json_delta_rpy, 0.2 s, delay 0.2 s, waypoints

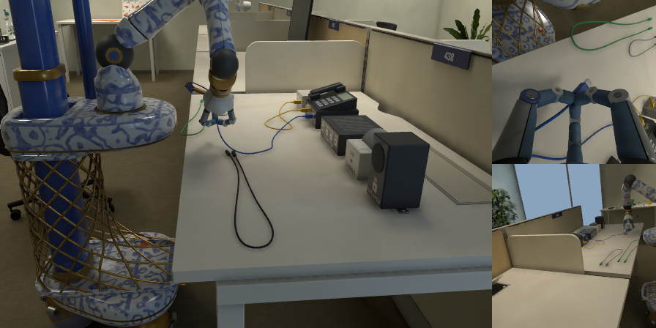R 355 -85 818, -10 60 -79, 80 52 29, 1, tips 0 -7 132, 6 5 130, -9 7 132. Base. Camera 334 -1367 1195, 8 92 -37, 100 -9 0

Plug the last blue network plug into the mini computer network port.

{"arm": {"position": {"x": 44.9, "y": 5.4, "z": 5.7}, "rotation": {"roll": 2.2, "pitch": 1.6, "yaw": -17.3}, "grip": 0.00, "thumb": {"thumb_x": 0.0, "thumb_y": 8.5, "thumb_z": -6.5}, "index": {"index_x": -7.5, "index_y": -5.5, "index_z": -5.5}, "middle": {"middle_x": 10.5, "middle_y": -7.5, "middle_z": -8.5}}, "base": {"forward": 0.2, "left": -0.4, "turn_left": 0.0}}
